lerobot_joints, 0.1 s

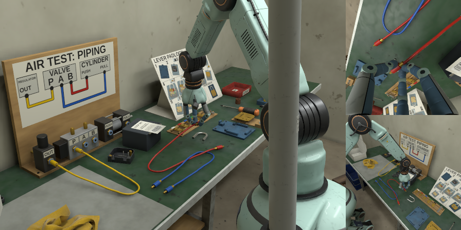R joints 28 30 105 -6 35 -30, 413 -265 104, -1 -13 -99, 99 11 -2, 6, tips 0 -22 146, 3 2 146, -7 1 147. Torso joints 280. Base. Camera -247 815 676, 53 -75 -40, -81 -58 2
{"j1.pos": 28.2, "j2.pos": 30.1, "j3.pos": 105.2, "j4.pos": -5.6, "j5.pos": 35.0, "j6.pos": -30.0, "grip.pos": 4, "thumb_x.pos": 0.0, "thumb_y.pos": -22.4, "thumb_z.pos": 145.6, "index_x.pos": 2.7, "index_y.pos": 1.6, "index_z.pos": 146.3, "middle_x.pos": -7.2, "middle_y.pos": 1.0, "middle_z.pos": 147.4, "t1.pos": 279.8, "forward.pos": 0.0, "left.pos": 0.0, "turn_left.pos": 0.0}

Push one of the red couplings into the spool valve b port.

{"j1.pos": 24.1, "j2.pos": 28.7, "j3.pos": 99.8, "j4.pos": -3.1, "j5.pos": 41.1, "j6.pos": -45.6, "grip.pos": 22, "thumb_x.pos": 0.0, "thumb_y.pos": 3.6, "thumb_z.pos": 131.1, "index_x.pos": -29.8, "index_y.pos": -17.3, "index_z.pos": 113.3, "middle_x.pos": 29.3, "middle_y.pos": -16.9, "middle_z.pos": 113.4, "t1.pos": 279.7, "forward.pos": 0.1, "left.pos": 0.0, "turn_left.pos": 0.0}
